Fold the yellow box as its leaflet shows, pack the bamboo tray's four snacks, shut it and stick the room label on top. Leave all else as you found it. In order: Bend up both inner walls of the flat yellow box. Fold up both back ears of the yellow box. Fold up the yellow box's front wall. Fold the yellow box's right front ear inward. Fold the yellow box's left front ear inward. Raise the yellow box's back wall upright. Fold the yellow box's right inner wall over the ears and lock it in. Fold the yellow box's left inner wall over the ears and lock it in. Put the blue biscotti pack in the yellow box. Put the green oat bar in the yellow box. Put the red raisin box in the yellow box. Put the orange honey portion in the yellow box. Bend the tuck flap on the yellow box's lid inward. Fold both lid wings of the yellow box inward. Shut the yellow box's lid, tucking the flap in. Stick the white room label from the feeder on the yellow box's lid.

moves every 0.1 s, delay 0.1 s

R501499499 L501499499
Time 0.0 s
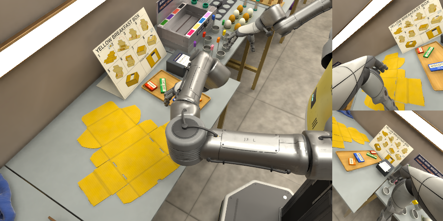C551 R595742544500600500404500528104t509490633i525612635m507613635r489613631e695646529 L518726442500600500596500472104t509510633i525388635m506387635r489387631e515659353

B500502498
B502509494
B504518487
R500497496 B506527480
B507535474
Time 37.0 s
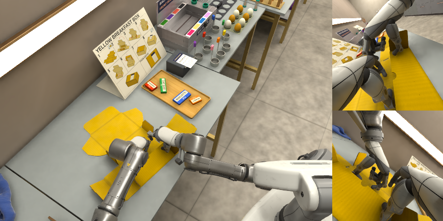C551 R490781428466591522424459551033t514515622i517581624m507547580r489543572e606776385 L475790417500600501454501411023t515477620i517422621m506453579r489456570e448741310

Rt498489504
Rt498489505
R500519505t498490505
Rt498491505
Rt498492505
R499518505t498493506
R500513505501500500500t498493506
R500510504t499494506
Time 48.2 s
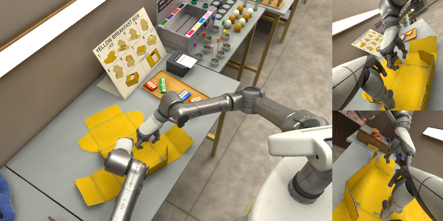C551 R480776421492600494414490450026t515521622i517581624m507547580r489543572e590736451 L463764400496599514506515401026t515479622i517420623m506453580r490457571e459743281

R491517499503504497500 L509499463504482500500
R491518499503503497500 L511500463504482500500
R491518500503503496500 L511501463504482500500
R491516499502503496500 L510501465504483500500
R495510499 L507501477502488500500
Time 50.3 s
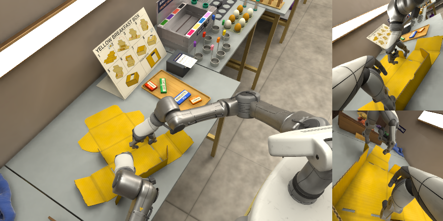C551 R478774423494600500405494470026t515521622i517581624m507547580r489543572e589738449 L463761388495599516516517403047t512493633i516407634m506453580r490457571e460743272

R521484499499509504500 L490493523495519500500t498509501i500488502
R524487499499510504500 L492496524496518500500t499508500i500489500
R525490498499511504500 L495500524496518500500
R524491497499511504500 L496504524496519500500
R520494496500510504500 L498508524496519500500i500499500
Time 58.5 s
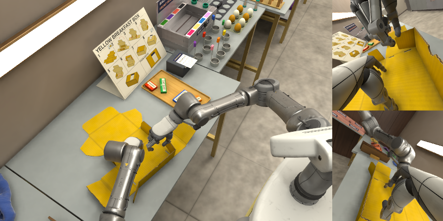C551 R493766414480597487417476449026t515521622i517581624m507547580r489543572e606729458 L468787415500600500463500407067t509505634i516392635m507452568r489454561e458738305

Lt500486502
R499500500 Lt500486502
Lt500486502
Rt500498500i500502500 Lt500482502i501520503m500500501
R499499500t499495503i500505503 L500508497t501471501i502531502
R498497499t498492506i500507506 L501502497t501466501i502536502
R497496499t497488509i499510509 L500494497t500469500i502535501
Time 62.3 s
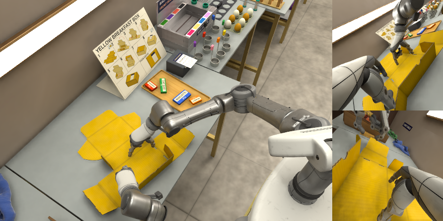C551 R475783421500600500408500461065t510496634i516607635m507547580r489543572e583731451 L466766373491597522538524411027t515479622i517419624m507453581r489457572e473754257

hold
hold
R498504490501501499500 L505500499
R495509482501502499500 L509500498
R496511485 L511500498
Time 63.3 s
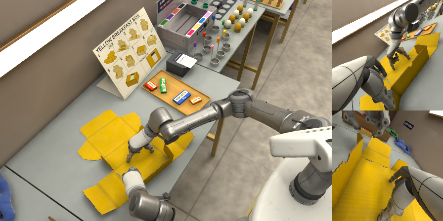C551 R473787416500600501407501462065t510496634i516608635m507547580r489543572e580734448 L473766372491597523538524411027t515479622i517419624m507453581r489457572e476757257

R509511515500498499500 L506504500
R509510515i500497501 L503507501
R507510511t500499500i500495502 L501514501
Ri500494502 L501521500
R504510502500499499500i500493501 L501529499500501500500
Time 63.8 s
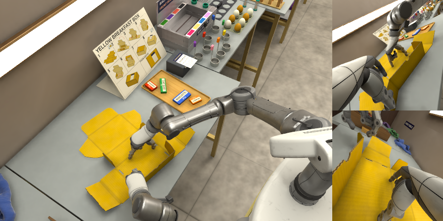C551 R475787421501600501408501461066t510496633i516610635m507547580r489543572e582733450 L475772372491597523537524410027t515479622i517419624m507453581r489457572e480759255

Ri500493501 L500531500500502500500
Ri501492501 L492524502500503500500
Ri501492502 L482513505499504500500m500500501
Ri501491502 L476511507499508500500m500500503
Ri503491503 L475507511499513499500
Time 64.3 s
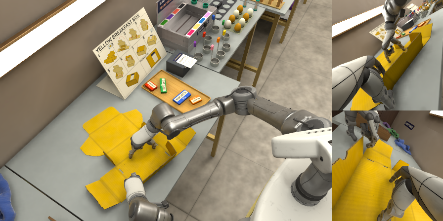C551 R475787421500600501408500460067t509495633i515609634m507547580r489543572e583733450 L469782373492597523530524408027t515479622i517419624m507453579r489457572e478757253

L480497515500516499500m500500502
Ri502491503 L484494518501516500500
Rt500502501 L489495522501516500500m500500501
L494495524500517500500
Ri503492502 L500495525500517500500
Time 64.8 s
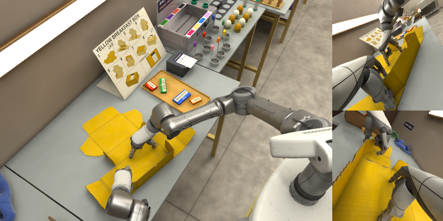C551 R475787421500600501408500460067t509494634i515607636m507547580r489543572e583733450 L462781383499597524502524403028t515480622i517419624m507453580r489457572e462742259

Rt500503501i502495502 L505496525500516500500
Rt500507501i501494501m500500499r500500498 L510496524500516499500
Rt500512502i501490502m500500496r500500497 L515496523501516499500
Rt500516502i501486503r500500497 L521497519501517500500t500497500
Rt500515502i501486503m500500496r500500497 L525498514500516500500
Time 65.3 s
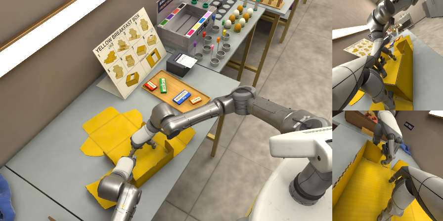C551 R475787421500600501408500460066t509495634i515608635m507547577r489543569e583733451 L468780394506597524474525407029t514481622i517419624m507453580r489457572e453732272

Rt500513502i501487503m500500497r500500497 L525499509500515500500
Rt500516502i501485503m500500497r500500497 L524500505500514500500t501497499
R504510500500500499500t501521502i502479503m500500497r500500497 L522501501499512499500
Rt501523502i502478503m500500497r500501497 L519500499499510499500
Rt501523502m500500497r500501497 L515501497500508500500
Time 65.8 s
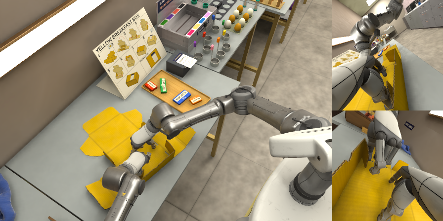C551 R475787421500600501408500460061t510498635i515604636m507547573r489544565e583732451 L480780396511597521453524415026t515479622i517419624m507453580r489457572e450727279

Rt500520501i502481502m500500497r500501497 L510499497500505500500
Rt500516501i502484502m500500497r500501497 L499492499
R503512500t499513501i501487502m500501498 L488483501500501499500
Rt499509501i501490502m500501498r500501499 L483469500
Rt499507500i501492501m500502499r500502499 L485461499t500500501e489471499
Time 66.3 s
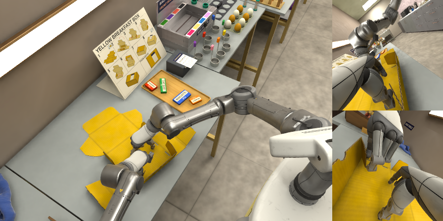C551 R475787421500600501408501460057t510501635i515601637m507548568r489546561e583732451 L477771396513597521449525418026t515478622i517419624m507453580r489457572e448721279

Rt499506500i501493501 L492472499t500501501
Rt499510500i501490501r500501500 L497489500
Rt499509500i501490501 Lt500501500
Rt499506501i501494501
Rt499503500i501496500
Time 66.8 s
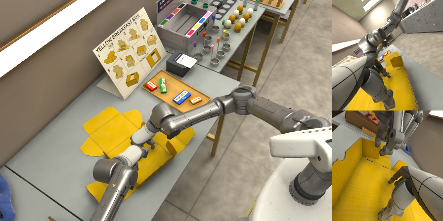C551 R475787421500600501408500460058t510501634i515602637m507549568r489547560e583733451 L476766395513597521449525418027t515479622i517419624m507453580r489457572e446716279

Rt499501500i501498500m500499501r500499501
Rt499499500i501500500m500499503r500498502 L500501501
Rt499498500i501501500m500499504r500498504 L499501501
Rm500499505r500499504
Rt499497500i501502500m500499504r500499504
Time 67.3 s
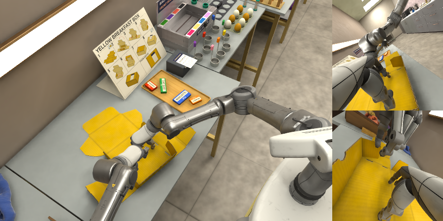C551 R475787421500600501408500460058t510501635i515602636m507547573r489545565e583732451 L476766396513597521449525418027t515479622i517419624m507453580r489457572e446716279

Rt499497499m500500504r500499503
Rt499496499i501503499m500500503r500499503
Rt499497499i501502499m500500503 L508500492498503501500
L523500476496509503500
Ri501502500r500500501 L531503467495512504500
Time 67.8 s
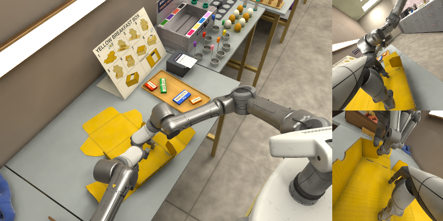C551 R475787421500600501408500460058t510500634i515602636m507547577r489544568e583733451 L479766391512598518444522420027t515479622i517419624m507453580r489457572e445715277

Ri501503500 L530507470494512505500
Rt499496499 L521516480495509504500
Rm500500501r500500501 L510525491
L500526501
L491515510
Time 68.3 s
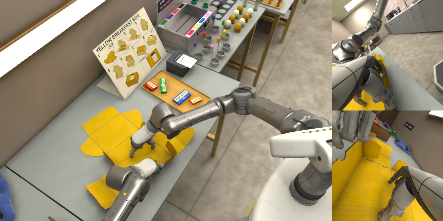C551 R475787421500600501408500460058t510500634i515603636m507547578r489544569e583733451 L488775382509599511434514426027t515479622i517419624m507453580r489457572e446717276

L488504514
Rr500500501 L488498514
L492495509
Rm500500501 L499492502
L502485497
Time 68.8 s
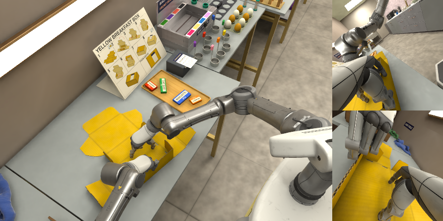C551 R475787421500600501408500460058t510500634i515603636m507547579r489544570e583733451 L483774387509599511434514426027t515479622i517420624m507453580r489457572e446717280

L501475497
R504510500 L487476504498500500500
R504505500 L467486514496499500500
R503500500 L453496523495498500500
R501492500 L448499527495497500500e498491532
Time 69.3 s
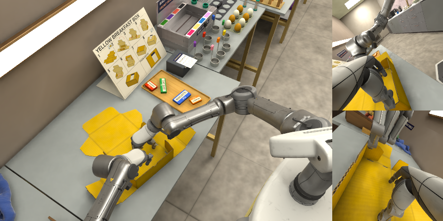C551 R476787421501600500408501460063t510497634i516606635m507547579r489544570e584733451 L469767393509599506435510424027t515479622i517420624m507453580r489457572e444711284

R504488496 L449499528495497501500
R510489488500501500500t500499500i500501500m500500501r500500501 L451499527495497502500
R514494483 L455501527495497502500
R515497482500502501500t500499500 L457504528495497502500
R511498486 L461509527495497502500
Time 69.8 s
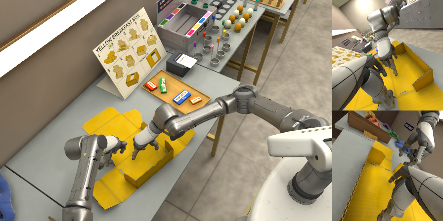C551 R480783416500600501408500462065t510496634i516607635m507547580r489544571e587733452 L446768405509600498439504421027t515479622i517420624m507453580r489457572e445708304

R506499493499501500500 L466513527495497502500
L476511520496498502500e515497546
L490506510
L498501501
R501499498
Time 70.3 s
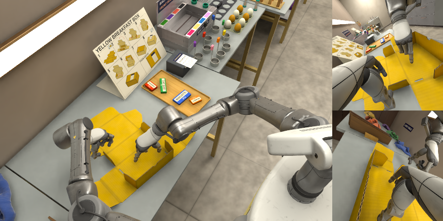C551 R481783414500600500407500463065t510495634i516607635m507547580r489544571e588734451 L436772414508599493441499419027t515479622i517420624m507453580r489457572e450707320

hold
hold
hold
R500501500 L502500499
hold
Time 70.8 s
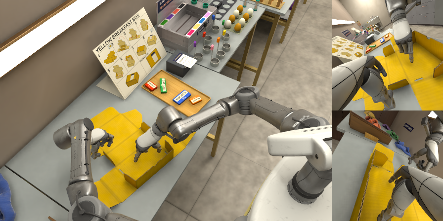C551 R481783414500600500407500463065t510495634i516607635m507547580r489544571e588734451 L436772413507599493441498419027t515479622i517420624m507453580r489457572e450707320

hold
hold
R500504499 L501507500t500498500i500502500
R500509498501500499500 L500514501t501495500i501506500
R500511498 L499517500t501492500i501509500
R501510499 L500513500t501495500i501505500
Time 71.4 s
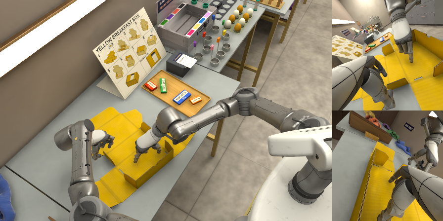C551 R481786414501600501407501463065t510495634i516607635m507547580r489544571e587736450 L435776414507599493441499419022t515476622i517423624m507453580r489457572e451710322

R501510500 L501509499t501495500i501505500
R502512500 L501505499t500500499i500501500
R502512500 Lt500495499i500506498m500500499r500500499
Ri501499500 Lt500499500i500502500m500501500
L500501500t500498500i500502499m500501500
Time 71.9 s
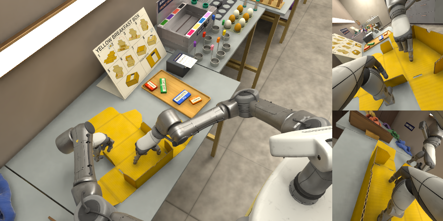C551 R480787413500600501407500462066t509495633i516607635m507547580r489544571e587736450 L435780413507600493441499419012t516470622i518430623m507453580r489457571e452712323

Ri501499500 Lt500494499i501507498m500500498r500500498
Lt500499500i500501500m500499500r500500501
Rt500502501i501498501 Li500498501r500500501
L500499500
hold
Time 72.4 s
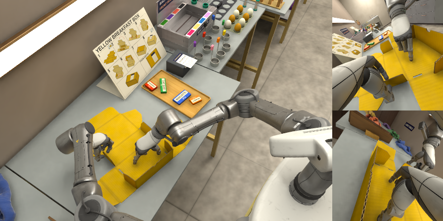C551 R480787413500600501407500463066t509494634i516607635m507547580r489544571e587737450 L435780413507600493441498419009t517468622i518431623m507453580r489457571e452712323

L500499500
Rt500502500
Rt500503500
hold
Lt500497500i500503500
Lt501496500i500505500
hold
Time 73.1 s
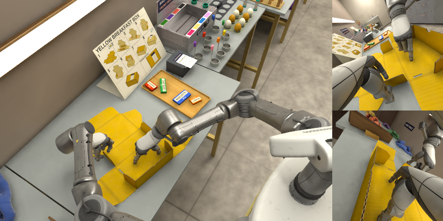C551 R480787413500600501407500463066t509495633i516607635m507547580r489544571e587737450 L435780413507600493441498419008t517466622i518432624m507453580r489457571e452712323

Ri502498500 Lt501496500i501505500
Rt501504501 Lt501496500i501505500
Li501505500
Lt500496500i500505500
Ri501497501 Lt500496500i500505500
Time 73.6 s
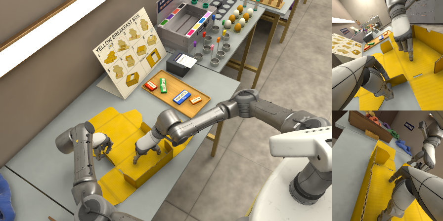C551 R480787413500600501407500463066t509495633i516608635m507547580r489544571e587737450 L435780413507600493441498419000t518461622i519439624m507453580r489457571e452712323

Li500505500
Ri501496501 Lt501496501
Rt500505501i501496501 Lt500496499i501504498r500500499
Ri501496502 Lt501491496i502509494m500500497r500500497
Lt501488494i503513492
Ri501496502 Lt501488494m500500496r500500497
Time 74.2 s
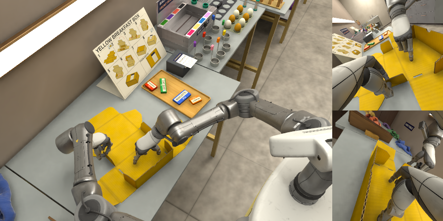C551 R480787414500600501407500463066t510495634i516607636m507547580r489544571e587737450 L435780414507599493441499419000t518458622i519443624m507452577r489457569e452712323

Rt501505501 Lt501487495i503513493m500500497r500500497
Ri501496501 Lt501487495m500500497r500500497
L500498498t502482492i504518488m500500497r500500497
L502496497t502480491i504520487m500500497r500499497
Rt501506501i501496500 L505494495t502480491m500500497r500499497
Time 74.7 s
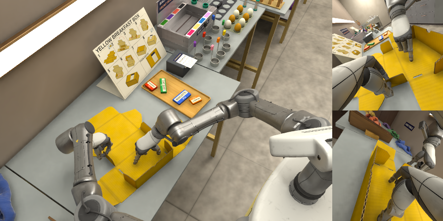C551 R480787414500600501407500463066t510495634i517607636m507547580r489544571e587736450 L436779413507600493441499420000t519456622i520443624m507452573r489456564e452712322

Ri501495500 L507491491500499501500t502481491m500500497r500499497
L509489488502499502500t502482491i504521486m500500497
Rt501506502 L512488486504500504500t502482491m500500497r500499498
Ri499494501 L515490484505500505500t502482491m500499498e488494467
Ri498493501 L517492483507500507500t502482491m500499498r500498499e489494463
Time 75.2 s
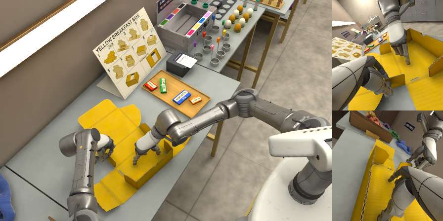C551 R480787413500600500408500462066t509495634i519608635m507547580r489544571e587736450 L440775408501600498441499419000t519456622i520443624m507452569r489455561e447710308

Rt501506501 L517495483509500509500t502481491e492500461
L518499483512500511500t502481491e495506459
Ri496493502 L517503483513500512500t502481491e498509458
L517506483514501512500t502481491e501513460
L516509484513501512500t502481491e504517464
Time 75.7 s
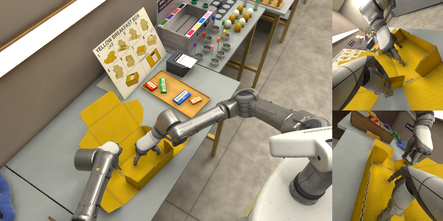C551 R480787413500600500408500461066t509495634i519607635m507547580r489544571e587736450 L447773401481596519441504419000t519456622i519443624m507451567r489453560e444712287

Ri495493501 L515512486512500511500t502481491
Ri495493501 L513514488511500510500t502481491
Rt501507501i494493501 L511516489509501508500t501481491
L508517491506500505500t502481491i504520487
Rt501507500i496492501 L505518494502500502500t502481491
